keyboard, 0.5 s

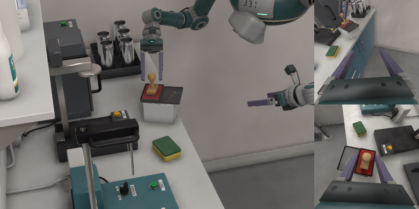R -50 943 1646, -2 75 -66, -100 0 4, 51. L 309 923 1446, -54 50 68, 80 6 59, 80. Camera 2004, -2 54 84, 100 3 0

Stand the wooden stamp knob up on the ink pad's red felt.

R> d1 r16 w15
